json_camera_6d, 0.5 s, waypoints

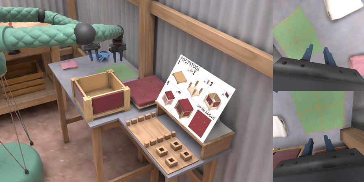R -129 -215 2123, -1 84 53, 87 -26 41, 37. L -306 -234 2241, 17 92 36, -95 6 29, 37. Base. Camera 1103, 1 -85 -53
{"right": {"position": [-0.129, -0.215, 2.123], "rotation": [-0.486, -0.470, 0.737, 0.874, -0.256, 0.414], "gripper": 0.037}, "left": {"position": [-0.306, -0.234, 2.241], "rotation": [-0.249, 0.394, -0.885, -0.954, 0.058, 0.294], "gripper": 0.037}, "base": [0.000, 0.000, 0.000]}

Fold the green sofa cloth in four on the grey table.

{"right": {"position": [-0.116, -0.192, 2.180], "rotation": [-0.486, -0.470, 0.737, 0.874, -0.257, 0.412], "gripper": 0.037}, "left": {"position": [-0.216, -0.258, 2.281], "rotation": [0.331, 0.483, -0.811, -0.943, 0.189, -0.273], "gripper": 0.037}, "base": [0.000, 0.000, 0.000]}
